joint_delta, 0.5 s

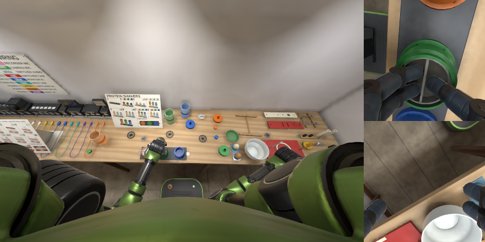R joints 59 -14 125 -34 -89 -126, 190 -521 200, 0 0 -100, 48 88 0, 88, tips 0 -53 145, 12 52 147, -12 52 147. L joints -19 -20 108 -15 -56 -154, 362 142 63, -9 0 -100, 99 4 -9, 4, tips 0 10 145, 12 -10 147, -12 -11 146. Torso joints 815. Base. Camera 98 -1 955, 51 0 -86, 0 -100 0

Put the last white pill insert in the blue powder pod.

R500500500500500500501t500500500i500501500m500500500 L475557563499383494502t500502500i500499500m500500500 B500500500
